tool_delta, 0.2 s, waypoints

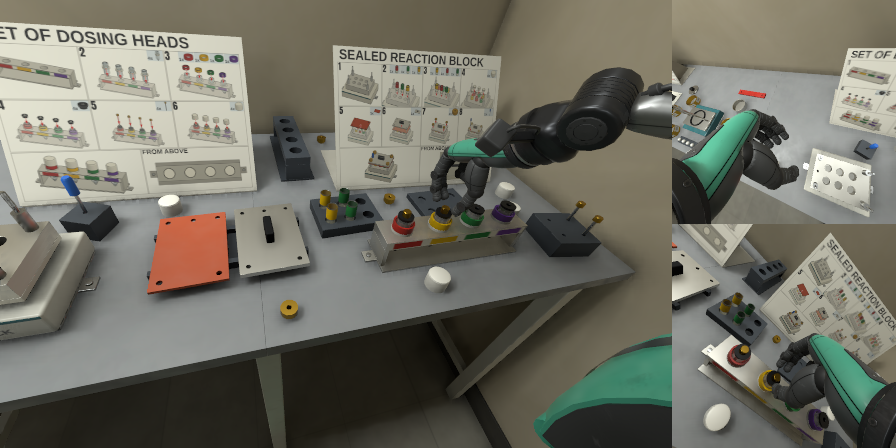R 217 272 380, 3 100 4, -38 -2 92, 25, tips 15 27 125, 23 67 126, 7 67 125, -10 40 66, -21 40 59. L -565 54 212, 35 93 11, 80 -23 -55, 44, tips 15 -17 124, 21 -76 125, 4 -76 125, -12 -76 122, -28 -78 110. Base. Head -26 30. Camera 390, 7 67 74, 99 -10 0

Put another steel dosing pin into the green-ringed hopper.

R418488483502501524501t500500500i500500500m500500500r500500499l500500500 L500500500500500500499t500501500m500500500r500500500l500500500 B500500500
